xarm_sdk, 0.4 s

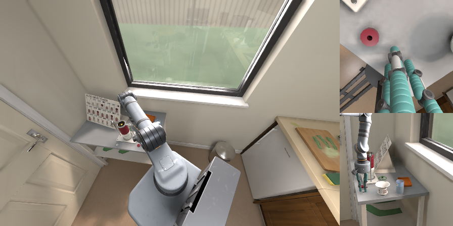R 445 -134 22, 0 0 -100, 47 -89 0, 28. Base. Camera -13 106 991, 40 -53 -75, -80 -60 0
arm.set_servo_cartesian([445.0, -133.9, 22.1, -179.9, -0.1, 27.7])
arm.set_gripper_position(189)
base.move(0.0, 0.0, 0.0)

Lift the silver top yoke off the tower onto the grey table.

arm.set_servo_cartesian([463.8, -115.9, 87.5, -179.9, -0.1, 27.7])
arm.set_gripper_position(544)
